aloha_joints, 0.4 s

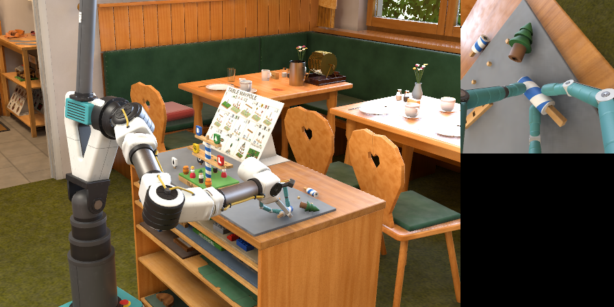R joints 131 125 -128 114 -96 45 -21, 466 -495 790, 70 13 -71, -69 -12 -71, 23, tips 0 -23 199, 14 5 197, -15 5 197. Torso joints 241. Base. Camera -986 -1655 1628, 68 66 -32, 70 -72 0
[2.289, 2.182, -2.233, 1.989, -1.678, 0.792, -0.366, 0.13, 0.000, -0.023, 0.199, 0.014, 0.005, 0.197, -0.015, 0.005, 0.197, 0.241, 0.000, 0.000, 0.000]

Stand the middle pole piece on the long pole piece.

[2.288, 2.173, -2.172, 2.010, -1.671, 0.860, -0.333, 0.05, 0.000, -0.024, 0.199, 0.000, 0.003, 0.193, -0.001, 0.003, 0.193, 0.241, 0.000, 0.000, 0.000]
